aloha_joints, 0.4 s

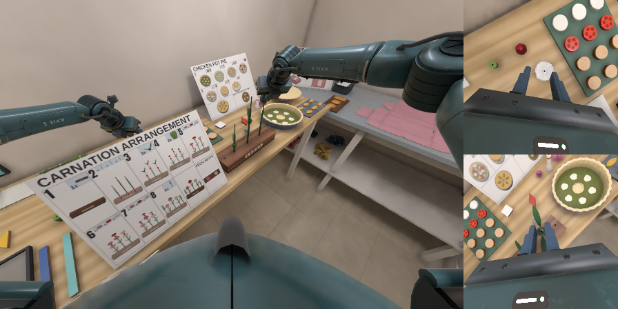R joints 107 18 -120 60 -87 47 39, 717 -135 237, 60 8 -80, 13 -99 1, 17. L joints 94 54 -112 74 -95 45 25, 628 401 119, 50 0 -87, 0 -100 0, 39. Torso joints 455. Base. Head 0 46. Camera 110 0 534, 70 0 -72, 0 -100 0
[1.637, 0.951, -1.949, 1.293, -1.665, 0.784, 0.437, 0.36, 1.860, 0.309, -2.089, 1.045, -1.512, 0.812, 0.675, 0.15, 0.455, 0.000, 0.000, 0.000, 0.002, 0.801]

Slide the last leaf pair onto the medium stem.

[1.636, 0.951, -1.950, 1.293, -1.666, 0.782, 0.438, 0.36, 1.862, 0.334, -2.180, 1.155, -1.642, 0.669, 0.860, 0.09, 0.456, 0.000, 0.000, -0.001, 0.001, 0.801]
